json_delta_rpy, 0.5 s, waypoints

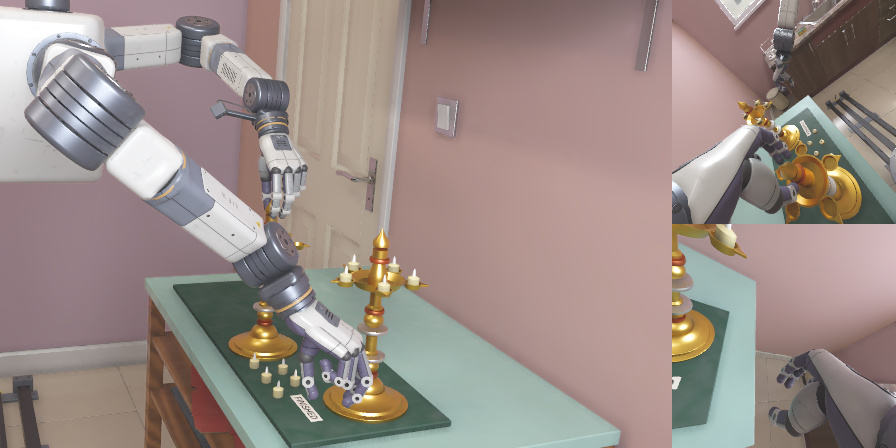R 378 -521 933, 0 0 -100, 86 -50 0, 34, tips 15 22 124, 24 71 125, 6 72 126, -10 40 66, -21 39 60. L 440 -76 1091, 0 0 -100, -4 100 0, 34, tips 15 -22 124, 24 -72 125, 6 -72 125, -10 -40 66, -21 -39 60. Base. Camera -83 -1474 1440, 41 88 -24, 91 -40 8

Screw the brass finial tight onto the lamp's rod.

{"right": {"position": {"x": 0.2, "y": -0.3, "z": 0.0}, "thumb": {"thumb_x": 0.1, "thumb_y": -0.5, "thumb_z": 0.0}, "index": {"index_x": 0.1, "index_y": 0.6, "index_z": 0.0}, "middle": {"middle_x": 0.1, "middle_y": 0.2, "middle_z": 0.0}, "ring": {"ring_x": 0.0, "ring_y": 0.1, "ring_z": 0.1}, "little": {"little_x": 0.2, "little_y": 0.0, "little_z": 0.0}}, "left": {"position": {"x": -1.5, "y": -0.2, "z": 0.0}, "rotation": {"roll": 0.2, "pitch": 0.0, "yaw": 41.0}, "thumb": {"thumb_x": 0.1, "thumb_y": 0.0, "thumb_z": 0.0}, "index": {"index_x": 0.0, "index_y": 0.1, "index_z": 0.0}, "middle": {"middle_x": 0.0, "middle_y": -0.2, "middle_z": 0.0}, "ring": {"ring_x": 0.0, "ring_y": 0.0, "ring_z": 0.2}, "little": {"little_x": 0.7, "little_y": 0.3, "little_z": -0.8}}}
